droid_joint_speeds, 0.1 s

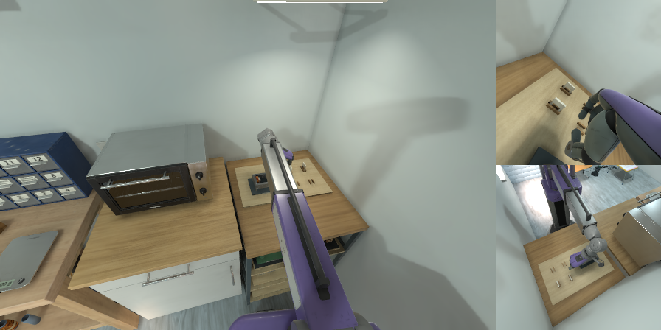R joints -1 91 244 -38 -91 85, 790 -99 112, -5 -2 -100, 8 -100 2, 6, tips 18 30 104, 18 66 105, 7 35 84, -8 30 74, -18 31 65. Torso joints 649. Base. Camera 41 164 787, 75 -6 -66, -8 -100 0

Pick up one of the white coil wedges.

[0.24, -0.07, 0.073, 0.09, 0.43, -0.16, 0.94, 0.000, 0.000, 0.000, 0.000, 0.000, 0.000, -0.010, 0.013, 0.008, 0.000, 0.000, 0.000, 0.000, 0.000, 0.000, 0.000, 0.000, 0.000, 0.00]
